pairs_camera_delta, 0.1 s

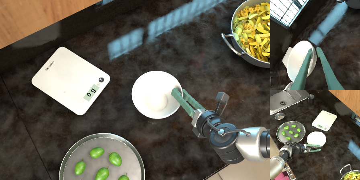R 134 12 1008, -33 -44 84, 90 13 42, 10. Camera 1948, 0 -37 -93

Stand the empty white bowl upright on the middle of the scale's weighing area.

position x=-49 y=-18 z=+3 rotation rx=+0.5 ry=-1.5 rz=-1.6 grip=-10
